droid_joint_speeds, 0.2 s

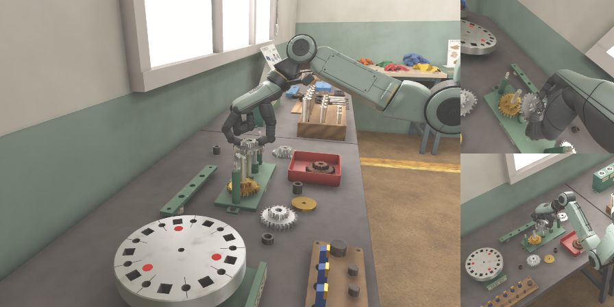R joints 9 13 100 25 -81 -29, 637 22 110, 1 10 -100, 91 42 5, 23, tips 23 27 129, 23 84 131, 8 54 76, -14 52 68. Torso joints 743. Base. Camera 417 767 395, 32 -87 -37, -94 -34 -1

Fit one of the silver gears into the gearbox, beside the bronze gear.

[0.01, -0.04, -0.15, 0.04, 0.14, -0.12, 0.93, 0.000, 0.000, 0.000, 0.000, 0.000, 0.000, 0.000, 0.000, 0.000, 0.000, 0.000, 0.000, 0.000, 0.000, 0.000, 0.00]
